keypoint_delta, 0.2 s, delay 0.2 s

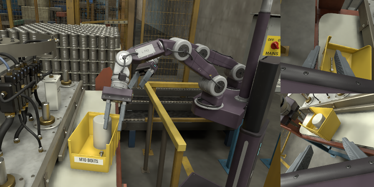R 0 362 1045, -43 57 -70, -63 36 68, 79. L -75 412 712, -8 81 -58, -100 -3 9, 40. Camera 1450, 2 36 93, 100 -6 0

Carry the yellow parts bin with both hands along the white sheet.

R495514483495492499489485496 L500519500506500500496500501
